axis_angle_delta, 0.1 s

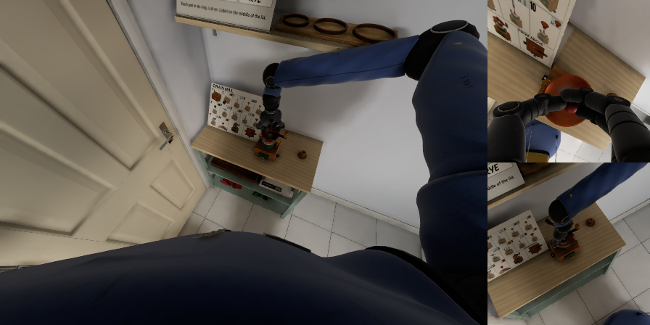R 797 -58 215, 22 -9 -97, 18 -97 13, 2, tips 0 -15 157, 15 -2 155, -15 20 160. Base. Camera 125 5 930, 51 7 -86, 13 -99 0

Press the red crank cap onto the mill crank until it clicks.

position: 0.1 -0.1 0.2; rotation: 0.06 0.08 0.99 1.0; gripper: 0.0; thumb: 0.0 1.3 -0.7; index: 0.0 -0.3 -0.2; middle: 0.0 -1.7 -0.7
base: 0.0 0.0 0.0
